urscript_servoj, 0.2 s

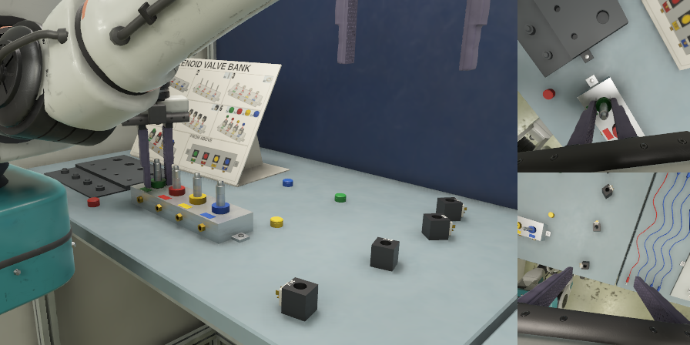R joints 163 63 -132 92 -61 115 -156, 360 -420 308, 0 0 -100, 0 -100 0, 128. L joints 106 29 -109 98 102 -77 124, 461 113 39, 0 0 -100, 85 -52 0, 31. Torso joints 356. Base. Camera -188 -635 339, 77 58 -28, 60 -80 1
servoj([2.8402, 1.1036, -2.3002, 1.6005, -1.0576, 2.0101, -2.7277]) # right
rq_move(0) # right
servoj([1.8461, 0.4978, -1.8981, 1.7120, 1.7837, -1.3499, 2.1703]) # left
rq_move(194) # left
set_torso([0.356])
set_base([0.000, 0.000, 0.0000])

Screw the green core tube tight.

servoj([2.8406, 1.1025, -2.2996, 1.5994, -1.0570, 2.0110, -2.7280]) # right
servoj([1.8187, 0.5075, -1.8613, 1.7126, 1.7615, -1.3748, 1.7032]) # left
rq_move(255) # left
set_base([0.000, 0.000, -0.0004])
